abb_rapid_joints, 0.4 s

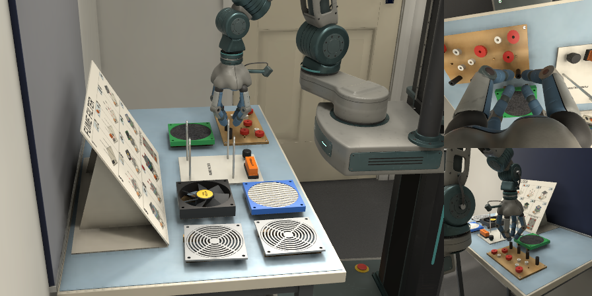R joints 61 -80 4 133 0 43 -22, 404 -54 71, 0 0 -100, 76 65 0, 27, tips 0 -23 158, 23 0 158, 0 23 157, -23 0 157. Torso joints 549. Base. Camera 564 1417 696, -8 -90 -44, -100 9 1
MoveAbsJ [60.6,-79.7,4.3,132.7,0.1,42.9,-21.7], vmax, fine, tool0;
g_MoveTo 27.5;
Set_thumb [0.0,-23.4,157.7];
Set_index [22.9,0.0,157.6];
Set_middle [0.0,23.0,157.3];
Set_ring [-23.1,0.0,157.2];
Set_torso [548.6];
Set_base [0.0,0.0,0.0];

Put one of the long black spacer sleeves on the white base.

MoveAbsJ [60.0,-79.2,8.4,134.1,0.1,37.4,-21.6], vmax, fine, tool0;
g_MoveTo 27.9;
Set_thumb [0.0,-23.7,157.7];
Set_index [23.2,0.0,157.7];
Set_middle [0.0,23.3,157.4];
Set_ring [-23.5,0.0,157.3];
